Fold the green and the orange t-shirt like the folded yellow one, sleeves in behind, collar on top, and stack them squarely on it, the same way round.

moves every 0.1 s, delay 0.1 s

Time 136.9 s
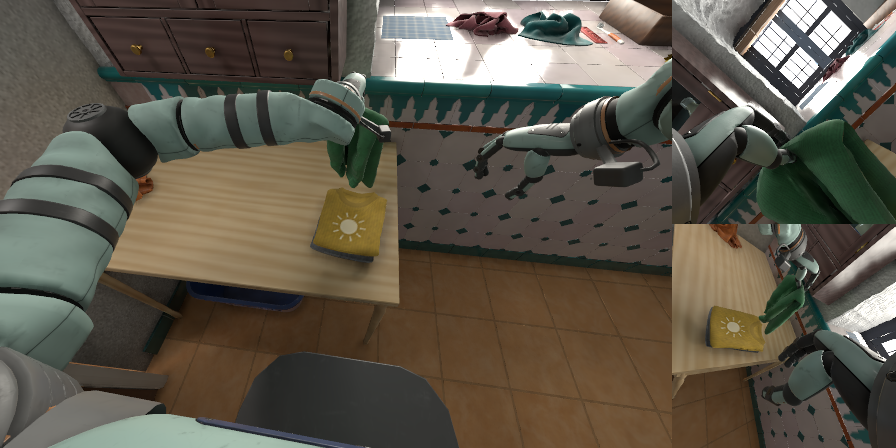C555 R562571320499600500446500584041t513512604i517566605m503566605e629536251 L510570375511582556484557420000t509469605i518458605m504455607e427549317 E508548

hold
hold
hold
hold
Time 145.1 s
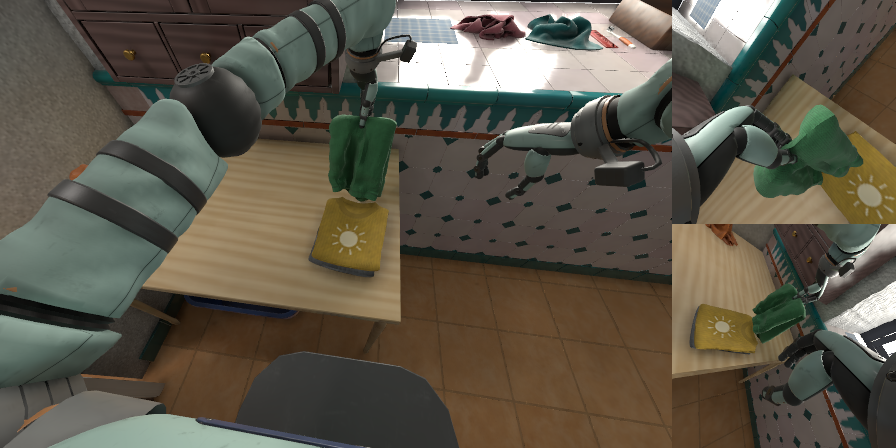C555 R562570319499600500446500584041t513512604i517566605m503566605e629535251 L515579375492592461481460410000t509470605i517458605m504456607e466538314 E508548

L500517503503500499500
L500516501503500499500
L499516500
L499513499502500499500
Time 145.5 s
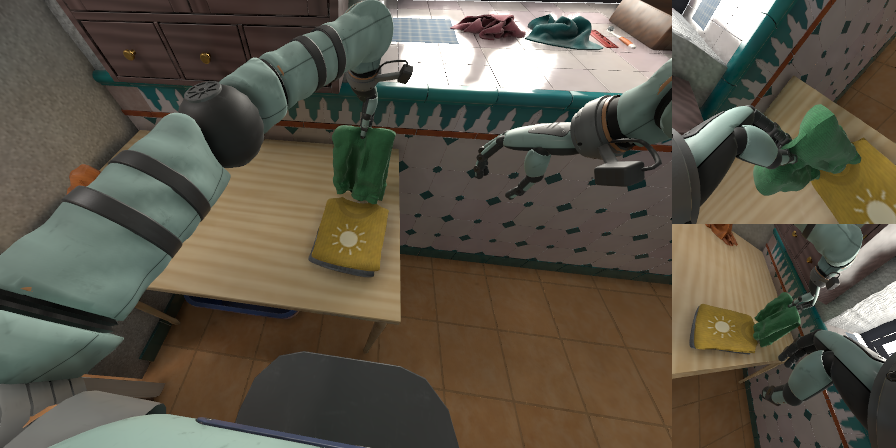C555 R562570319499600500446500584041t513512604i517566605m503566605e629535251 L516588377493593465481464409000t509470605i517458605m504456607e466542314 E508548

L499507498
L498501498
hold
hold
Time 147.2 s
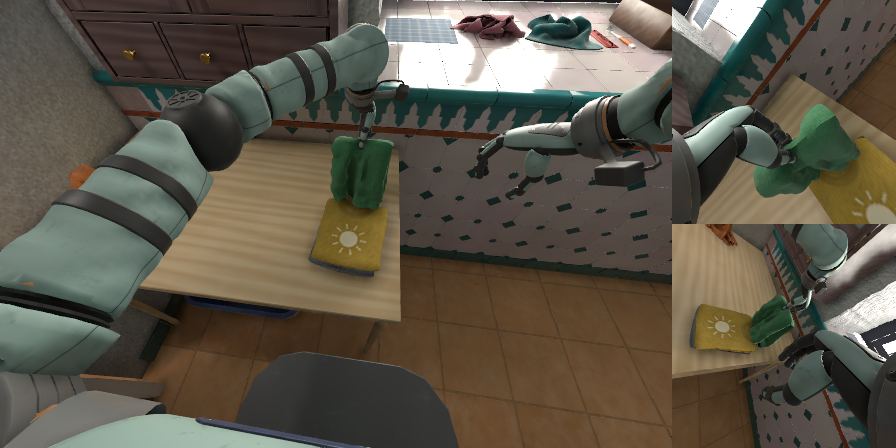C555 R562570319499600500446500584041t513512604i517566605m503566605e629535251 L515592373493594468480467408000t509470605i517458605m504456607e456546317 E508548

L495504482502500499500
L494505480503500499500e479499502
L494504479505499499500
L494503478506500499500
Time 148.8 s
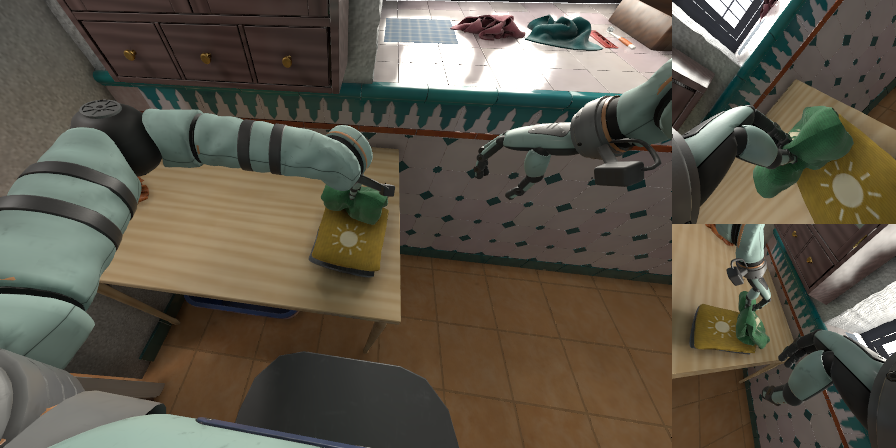C555 R562570320499600500446500584041t513512604i517566605m503566605e629536251 L509603345500600503480503402000t509470605i518458605m504456607e429548317 E508548

L497503490505500499500
L497503491505500499500
L498502493504500499500
L499501496502500499500
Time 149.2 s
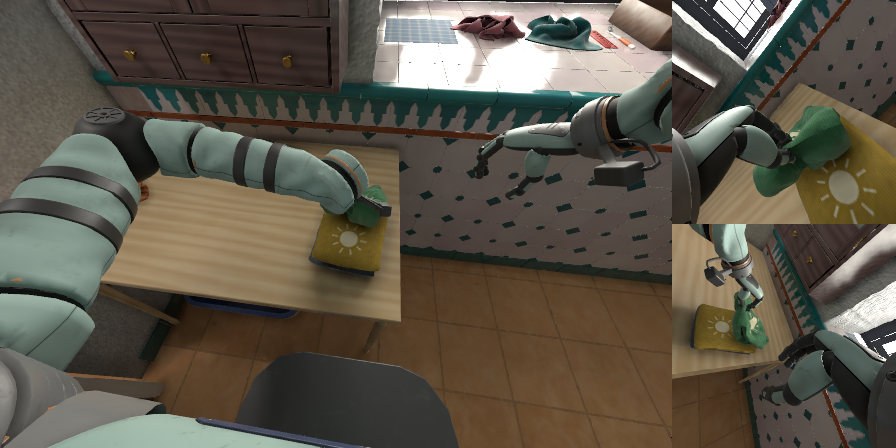C555 R562570320499600500446500584041t513512604i517566605m503566605e629536251 L508605341502599512480512403000t509470605i518458605m504456607e428550317 E508548

hold
hold
hold
L499498498
hold
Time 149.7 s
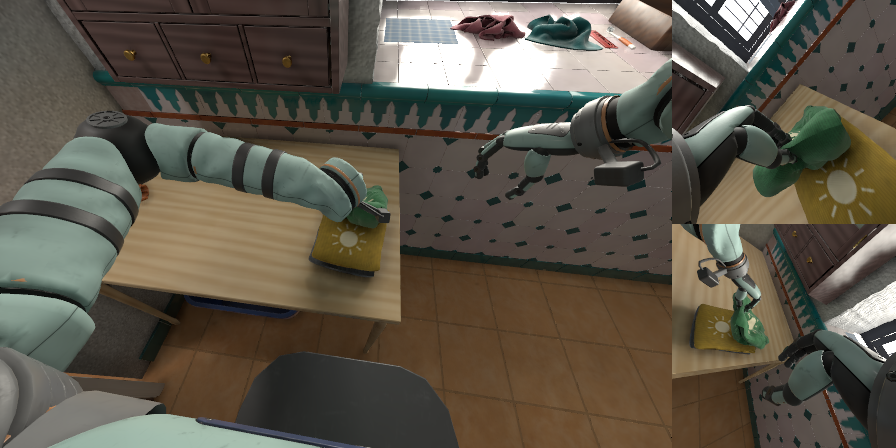C555 R562570320499600500446500584041t513512604i517566605m503566605e629536251 L508606340503599513480514403000t509470605i518458605m504456607e428551317 E508548

hold
hold
L497502495503500499500
L496506489506500499500
L496508486508500499500
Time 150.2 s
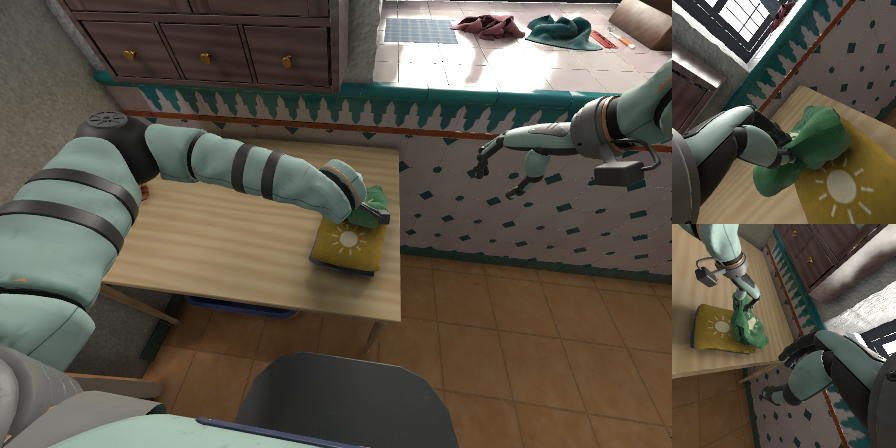C555 R562570320499600500446500584041t513512604i517566605m503566605e629535251 L507606339504599515480515403000t509470605i518458605m504456607e428552317 E508548

L496510485509500498500
L496511484509500498500
L496512484510500498500
L496513484511500498500e504521497
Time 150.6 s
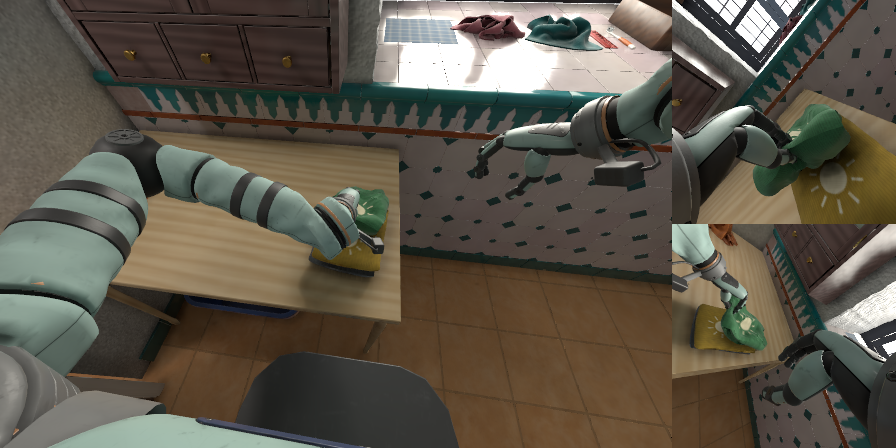C555 R562570320499600500446500584041t513512604i517566605m503566605e629536251 L506611334506596527480528406000t509470605i518458605m504456607e428558316 E508548

L496514484511500498500
L496515484510500497500e500532492
L496516486510500497500e497538487
L497516487511500498500i498521489e497538485
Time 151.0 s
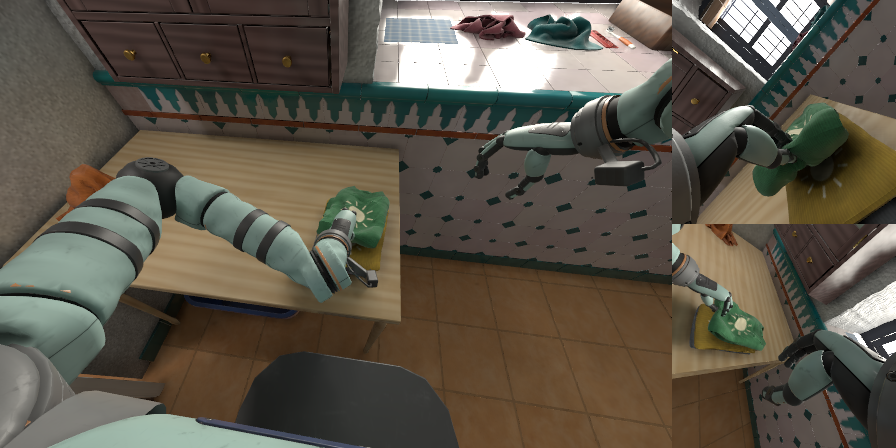C555 R562570320499600500446500584041t513512604i517566605m503566605e629535251 L505617327509590542481543412000t509470605i518458605m504456607e428570314 E508548

L497515487511500498500e497535484
R499499499 L497515488510500498500e496532483
L497514490509500498500e496527484
L497513492508500498500e498521487
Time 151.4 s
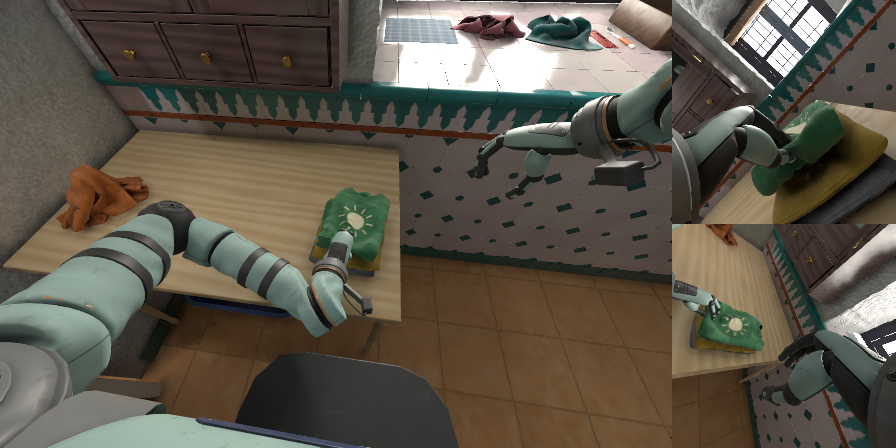C555 R562570320499600500446500584041t513512604i517566605m503566605e629536251 L504624323512582556483557419000t509470605i518458605m504456607e427586306 E508548

L498511493506500498500e499515490
L499506496504500499500
L499501498
hold
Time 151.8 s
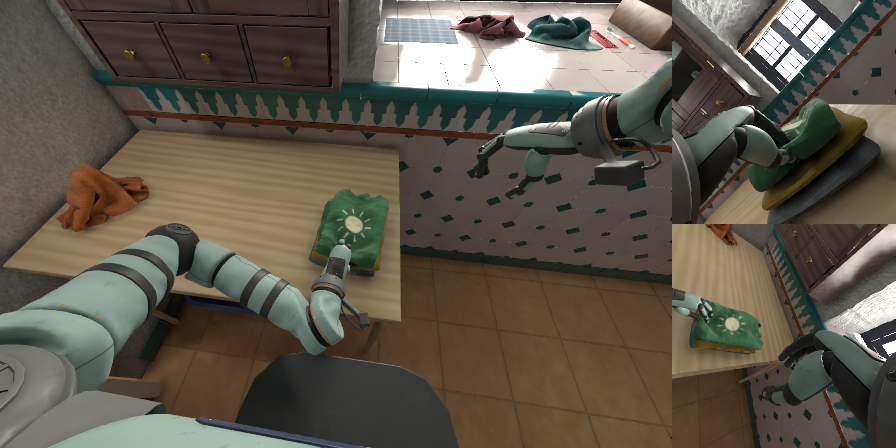C555 R562570320499600500446500584041t513512604i517566605m503566605e629536251 L504629321513576563484565425000t509470605i518458606m504456607e427593302 E508548

hold
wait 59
Lt507469485i498517491m501512492
L499498499t505487495i500500499m500500497
Lt504507499i500486500m501488499
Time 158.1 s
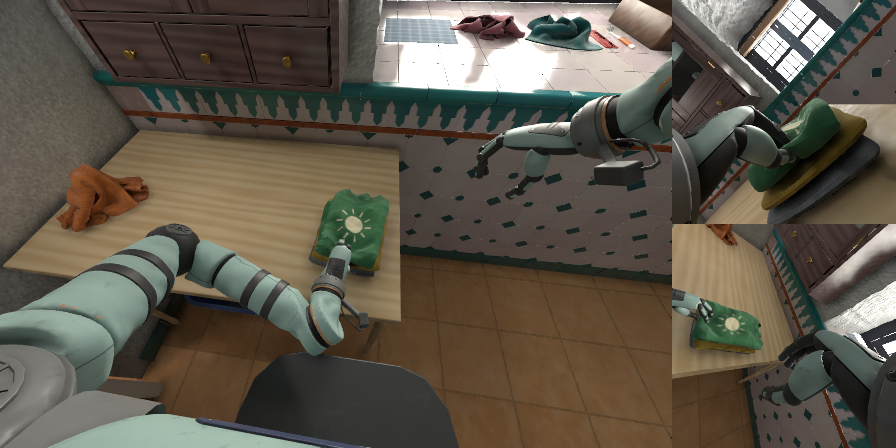C555 R562570320499600500446500584041t513512604i517566605m503566605e629536251 L504629321513576563484565425000t509470605i518457606m501456607e427593302 E508548

Lt504514500i500482500m501486499
Lt503517500i499482499m502484499
Lt501512500i499489499m501490499
Lt500504500i500497500m501496500
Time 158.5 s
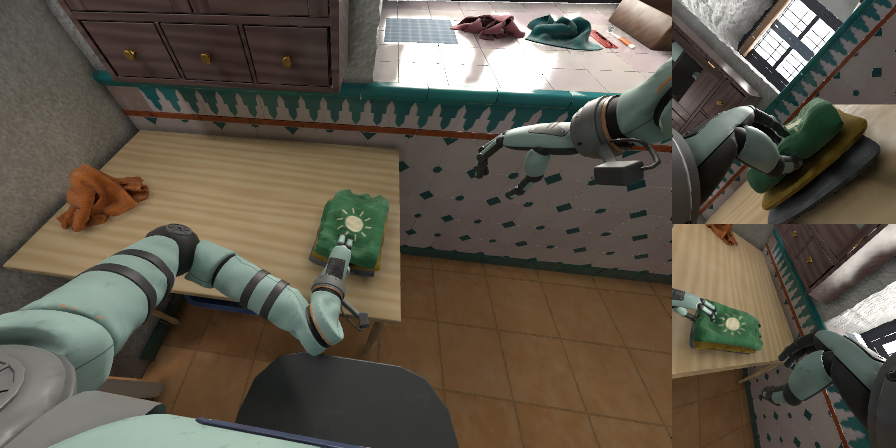C555 R562570320499600500446500584041t513512604i517566605m503566605e629536251 L504629321513576563484565425028t513480604i518439605m503440605e426593302 E508548

Lt500503500
hold
Lt500503500
hold
L499498499
L499498498t499502501
L499498498
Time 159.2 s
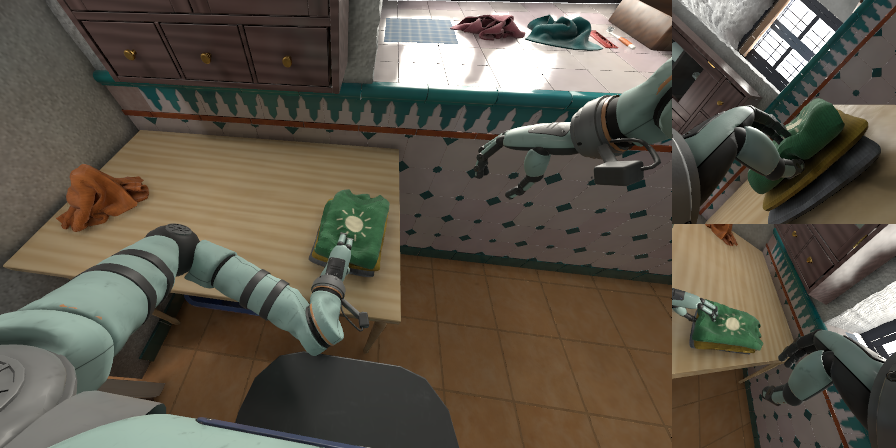C555 R562570320499600500446500584041t513512604i517566605m503566605e629536251 L504629321513576563484565425033t513483604i518438605m504438606e426593302 E508548

L499497498t500499500
L499496498
L499496498
L499497497t500499500
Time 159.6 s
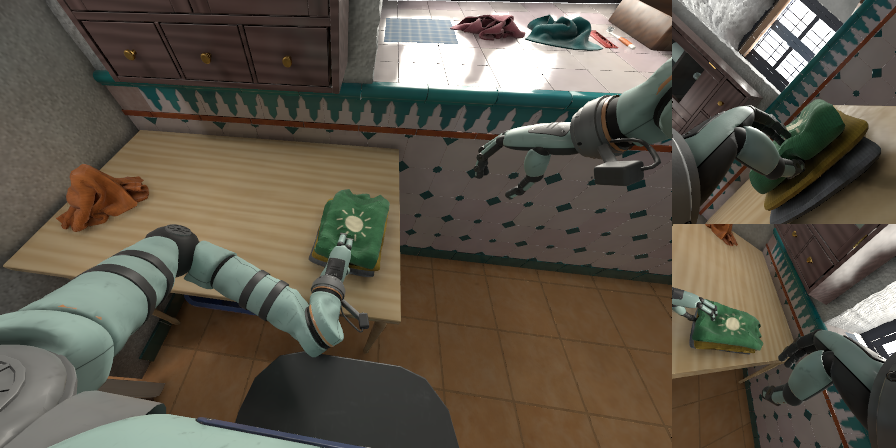C555 R562570320499600500446500584041t513512604i517566605m503566605e629536251 L503628320513576563484565425033t513484604i518438605m504438606e426593302 E508548

L498497495499500500500
L498496492
L497496487499500500500
L496495484499500500500e495513488
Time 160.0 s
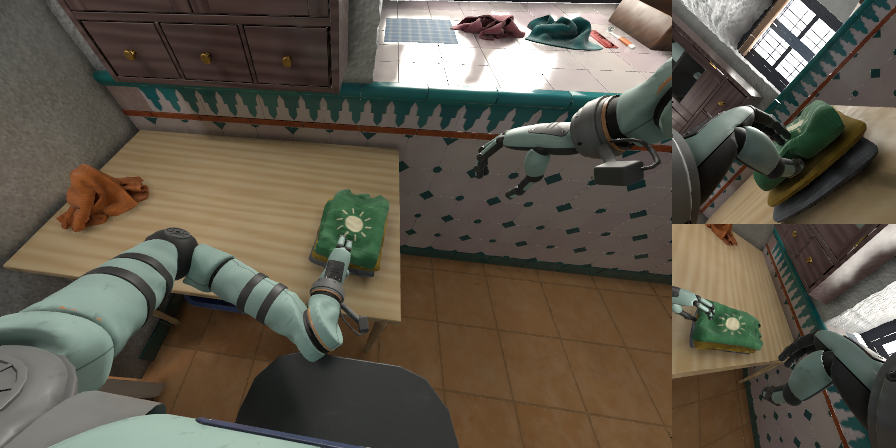C555 R562570320499600500446500584041t513512604i517566605m503566605e629536251 L503627317513577562484564424032t513483604i518438605m504438606e426594301 E508548

L495495484499500500500e494514487
L496494485499500500500e496510490
L496492489497500501500
L497490493494500502500
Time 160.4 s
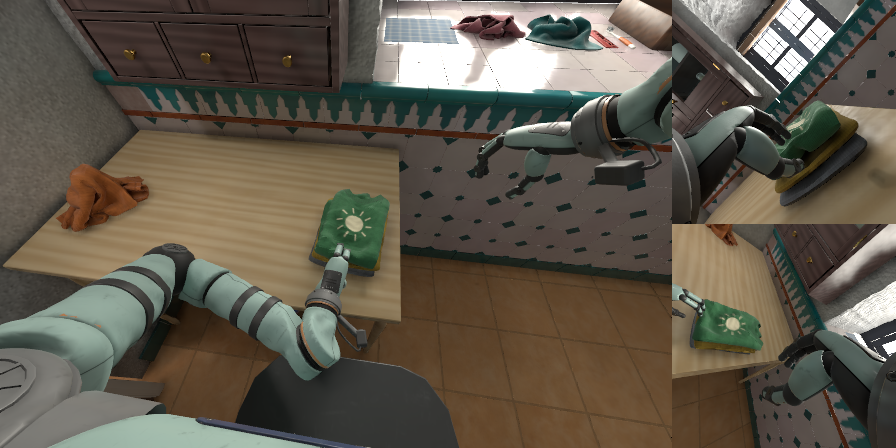C555 R562570320499600500446500584041t513512604i517566605m503566605e629536251 L502625311513578561484562423032t513483605i518438605m504438606e424599296 E508548

L496488494492500502500
L496485495492500501500
L496483497492500501500
L496483499492500502500e499498501
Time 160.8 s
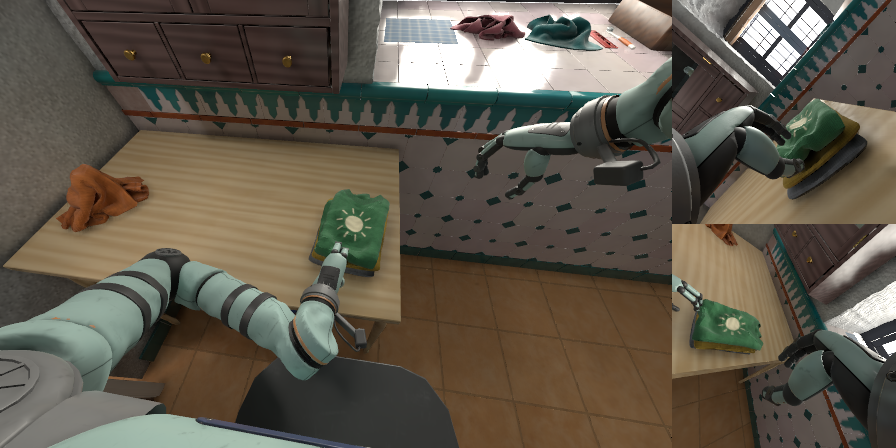C555 R562570320499600500446500584041t513512604i517566605m503566605e629536251 L500620308511586550482551416032t513483605i518438605m504438606e422601294 E508548

L497483502491501503500e499495504
L498484505489502503500e499494505
L498484508489503503500e498492507
L498484511490503502500e498489510
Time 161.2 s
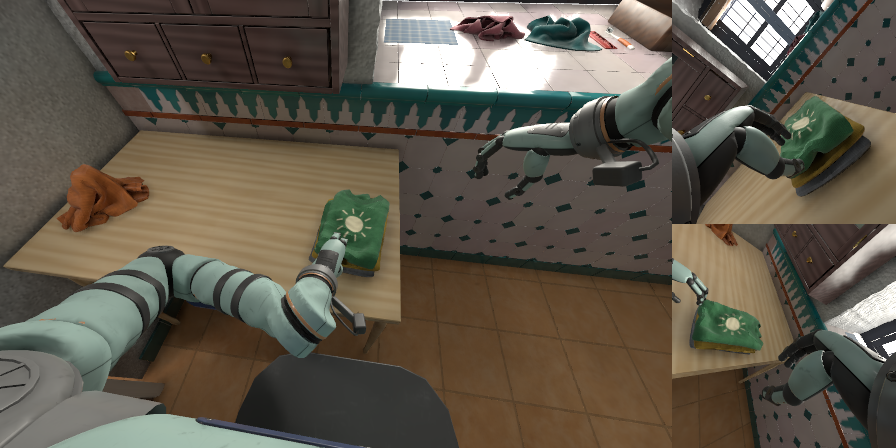C555 R562571320499600500446500584041t513512604i517566605m503566605e629536251 L499614310508593536478537410032t513483605i518438605m504438606e421599295 E508548

L499484513490503502500e499487511
L499485514490503503500e500485512
L499485515491502503500e498478515
L500485515492502502500e497474517
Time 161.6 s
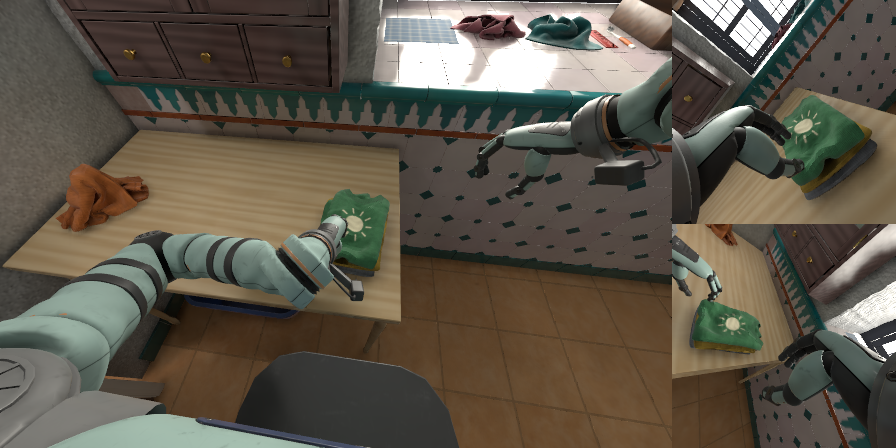C555 R562570320499600500446500584041t513512604i517566605m503566605e629535251 L499608315505598521473522406032t513483605i518438605m504438606e421594299 E508548

L500486515492502502500
L500488515492502502500
L500490511495502501500
hold
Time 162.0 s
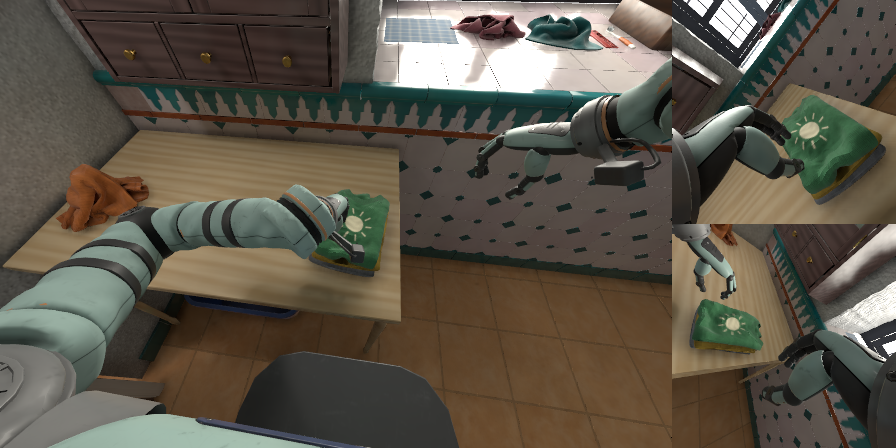C555 R562570320499600500446500584041t513512604i517566605m503566605e629536251 L499603322503600509470510405032t513483605i518438605m504438606e420585305 E508548

hold
hold
hold
hold
L500499500
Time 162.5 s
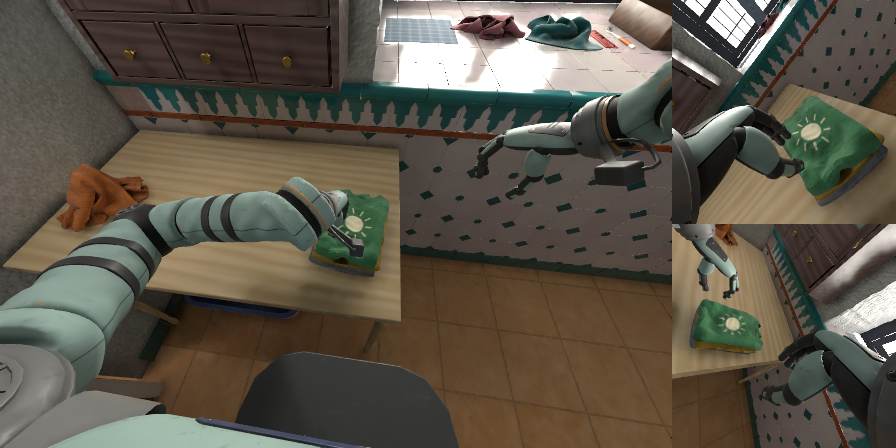C555 R562570320499600500446500584041t513512604i517566605m503566605e629536251 L499602322503600509469509405032t513483605i518438605m504438606e420583306 E508548

hold
hold
L499499500
L500499503500504500500t500502500i500499500m500499500
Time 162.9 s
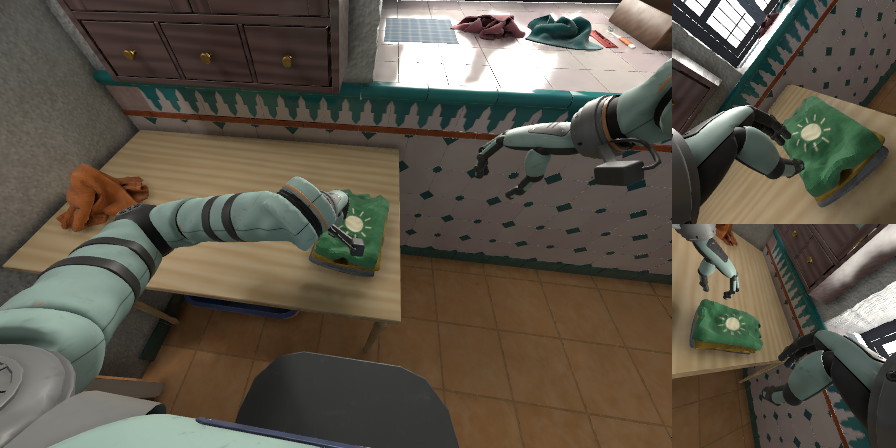C555 R562570320499600500446500584041t513512604i517566605m503566605e629536251 L499602323503600509469509405032t513483605i518438605m504438606e420584306 E508548

L501499507499508500500
L501499509499510501500
L501500510499511501500i500499500
L501500511499512500500
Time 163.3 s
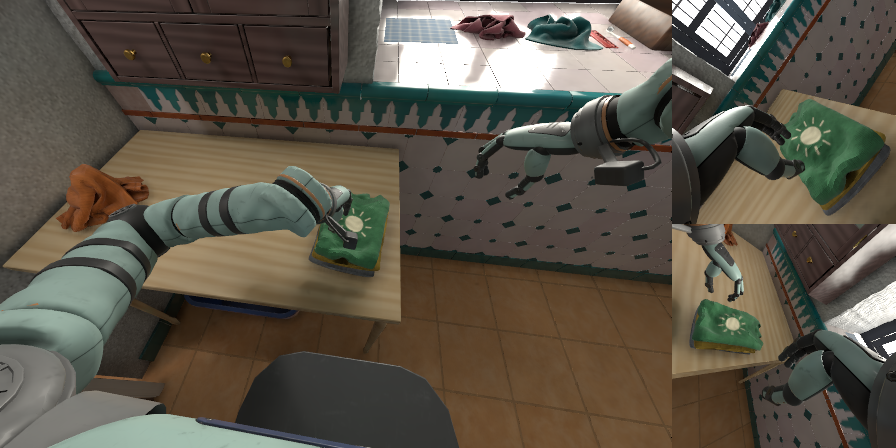C555 R562570320499600500446500584041t513512604i517566605m503566605e629536251 L500603326502600507458507410034t513484604i518437606m504437606e418583305 E508548

L502501511499513500500
L502501511499513501500
L502501512499514501500
L502501512499515501500
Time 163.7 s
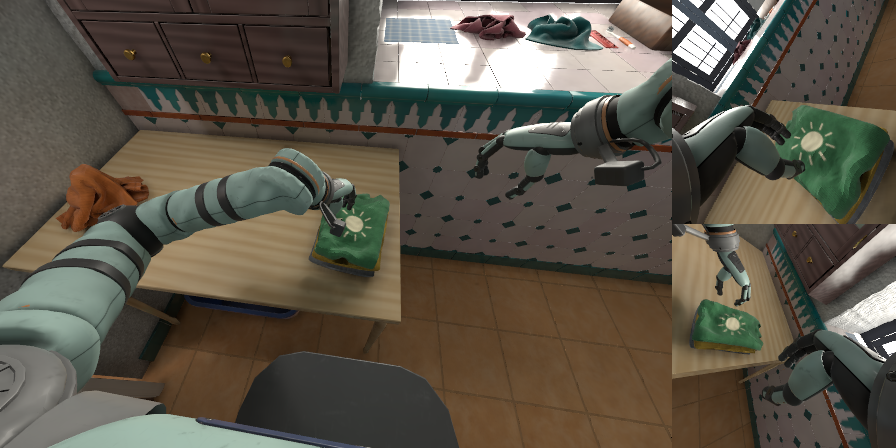C555 R562570320499600500446500584041t513512604i517566605m503566605e629536251 L501604331502600504441505419035t513485604i518437606m504437606e415583304 E508548

L502502512499515501500
L502503512499515500500
L502503512499516500500
L501503512499517501500
